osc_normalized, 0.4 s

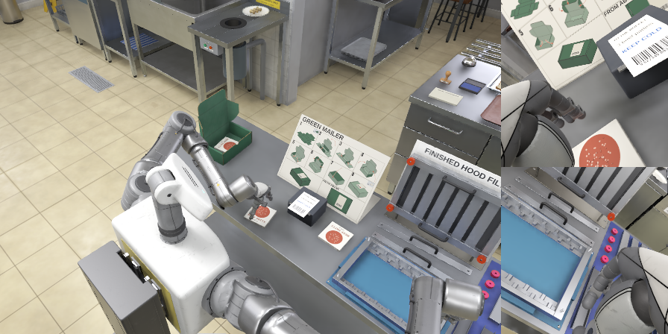R 470 -565 222, -21 0 -98, 98 0 -21, 11, tips 16 31 122, 18 70 124, 7 47 80, -11 43 71. L 527 151 60, 1 2 -100, -97 -24 -2, 104, tips 8 14 131, 24 -112 135, 7 -117 134, -11 -116 129. Base. Camera -224 -568 1245, 51 53 -68, 72 -70 -1

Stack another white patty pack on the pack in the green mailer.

[0.000, 0.000, 0.000, 0.000, 0.000, 0.000, 0.79, 0.000, 0.000, 0.000, 0.000, 0.000, 0.000, 0.000, 0.000, 0.000, 0.000, 0.000, 0.000, 0.007, -0.002, -0.210, 0.000, 0.000, 0.000, -1.00, 0.000, 0.000, 0.000, 0.000, 0.000, 0.000, 0.000, 0.000, 0.000, 0.000, 0.000, 0.000, 0.000, 0.000, 0.000]
